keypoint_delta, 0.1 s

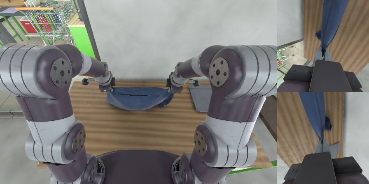R 183 542 447, 0 94 34, 0 -34 94, 6. L -158 535 450, -1 94 35, 0 35 -94, 11. Base. Head 0 52. Camera 1048, 0 79 62, 100 0 0

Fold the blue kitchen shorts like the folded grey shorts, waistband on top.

R500463508500491527500490517 L500462507500491528500490516 B500500500
